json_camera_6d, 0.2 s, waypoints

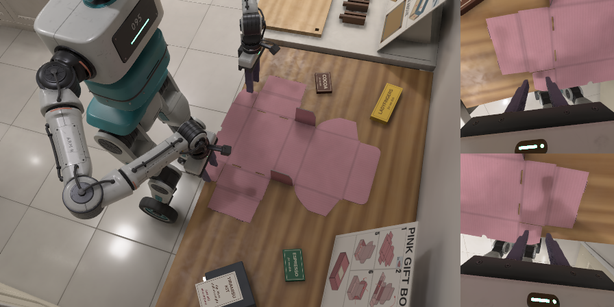R -65 57 1213, 14 41 90, -38 86 -33, 46. L 82 -253 1366, 7 55 83, -40 78 -48, 46. Base. Camera 1133, -10 -48 -87
{"right": {"position": [-0.065, 0.057, 1.213], "rotation": [0.916, 0.297, -0.271, -0.378, 0.865, -0.331], "gripper": 0.046}, "left": {"position": [0.082, -0.253, 1.366], "rotation": [0.913, 0.301, -0.274, -0.401, 0.778, -0.483], "gripper": 0.046}, "base": [0.000, 0.000, 0.000]}

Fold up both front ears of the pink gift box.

{"right": {"position": [-0.065, 0.058, 1.217], "rotation": [0.916, 0.297, -0.270, -0.378, 0.865, -0.331], "gripper": 0.046}, "left": {"position": [0.082, -0.250, 1.369], "rotation": [0.913, 0.302, -0.273, -0.402, 0.778, -0.483], "gripper": 0.046}, "base": [0.000, 0.000, 0.000]}
